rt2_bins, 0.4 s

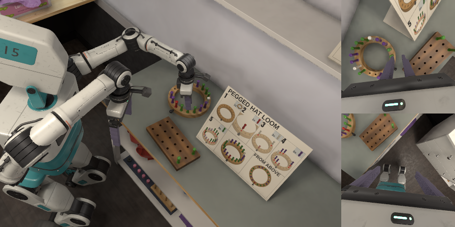R 372 -25 316, 0 0 -100, 0 -100 0, 128. L 583 295 127, 16 2 -99, 6 -100 -2, 27. Base. Camera 590 -592 1178, -6 61 -79, 98 19 8

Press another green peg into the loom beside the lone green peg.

0 128 128 128 128 128 128 0 152 56 121 126 127 104 200 128 128 128
